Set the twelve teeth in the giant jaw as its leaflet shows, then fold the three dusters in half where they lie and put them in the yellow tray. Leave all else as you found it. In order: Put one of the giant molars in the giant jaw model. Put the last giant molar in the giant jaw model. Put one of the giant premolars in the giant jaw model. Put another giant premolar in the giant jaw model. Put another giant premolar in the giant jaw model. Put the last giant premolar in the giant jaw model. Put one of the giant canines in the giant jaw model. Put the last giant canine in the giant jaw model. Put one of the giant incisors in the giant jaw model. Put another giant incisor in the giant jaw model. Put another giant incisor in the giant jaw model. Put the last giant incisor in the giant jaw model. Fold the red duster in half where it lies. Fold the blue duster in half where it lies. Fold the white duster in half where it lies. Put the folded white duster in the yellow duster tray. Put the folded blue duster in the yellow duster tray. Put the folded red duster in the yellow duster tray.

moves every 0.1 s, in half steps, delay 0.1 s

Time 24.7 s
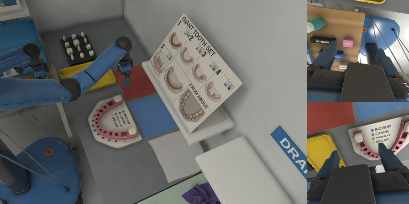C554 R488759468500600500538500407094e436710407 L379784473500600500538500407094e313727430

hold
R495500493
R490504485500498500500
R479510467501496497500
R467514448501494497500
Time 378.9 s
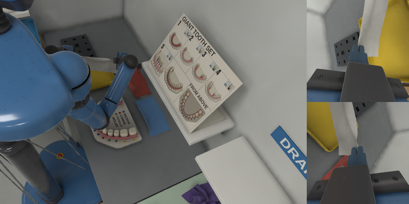C554 R474769511463567564502431573003e464759406 L423769512538568563499569427003e347762427

R457508545496476500500 L458508503496476500500
R457510545496478500500 L460510503496476500500
R457508543496478500500 L461510504496476500500
R456508541496478500500 L463510504496478500500
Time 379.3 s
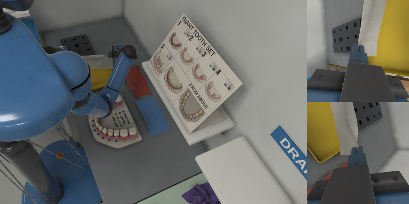C554 R464771522451570553488435575003e466754419 L414771513526570567513566426003e344761424

R454510537495478498500 L464512501496478500500
R454510535497480497500 L466510500496478500500
R457510532497482499500 L468510500496480500500
R460508529497482499500 L470510499497482499500
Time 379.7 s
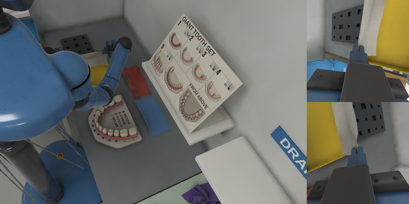C554 R453774530444572541474437574003e465747430 L406773514514572568526563427003e343760423

R469506521499486498500 L478508498500486500500
R481504512500492500500 L486504497500492500500
hold
R498498501 L497500499500498500500
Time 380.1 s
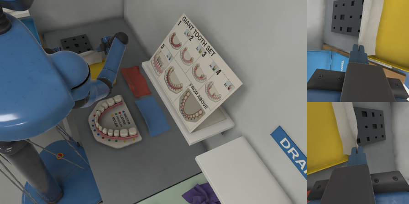C554 R446775535440572534466438571003e464741437 L401775513508573568534562429003e342759421

L500500500
hold
hold
hold
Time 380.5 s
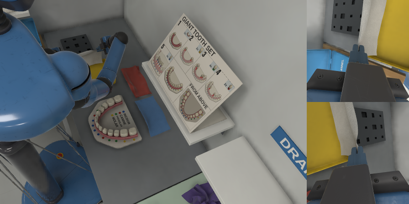C554 R446775535440572534466438571003e464741438 L400775513507573568535562430003e342759421

hold
hold
hold
hold
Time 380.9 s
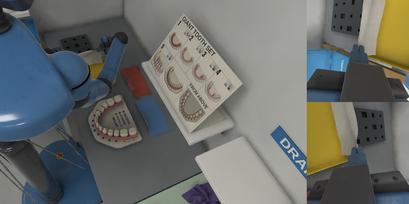C554 R446775535440572534466438571003e464741438 L400775513507573568534562430003e342759421

hold
R500504500 L500504500
R499510503 L499510503
R498518505503500501500 L498518505503500501500
R497522508 L497524508
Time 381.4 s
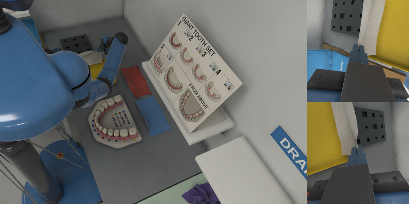C554 R446777535440572534466438571003e464741438 L400776514507573568534562430003e342759421

R497526510503500501500 L497524508503500501500
R497522510504500500500 L497522508503500501500
R502520495 L503520497503500501500
R508516482 L508516482
